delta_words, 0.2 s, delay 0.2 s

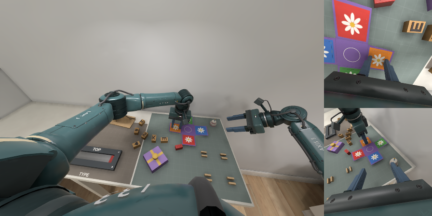R 337 410 357, -70 62 36, 45 0 89, 70. L 84 494 413, -10 99 2, -98 -10 15, 34. Base. Camera 1333, 0 65 76, 100 0 0

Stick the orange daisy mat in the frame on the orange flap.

R right 0 tipaway 0 L left 3 down 9 away 1 tipnear 1 tipright 6 B500500500
